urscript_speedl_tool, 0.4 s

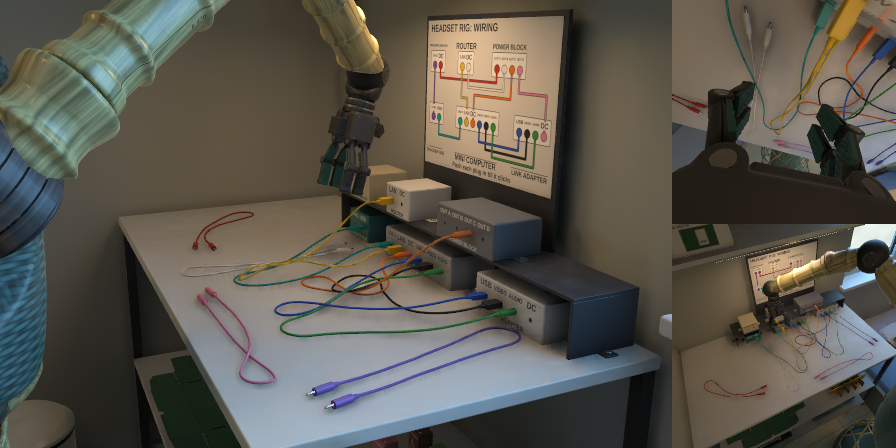R 7 295 1426, -24 96 -14, 48 0 -88, 80. Camera 464, 0 26 97, 100 1 0

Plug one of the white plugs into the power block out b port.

speedl(in_tool([0.114, -0.116, 0.047, 0.00, 0.05, -0.04]), a=5)
rq_move(73)
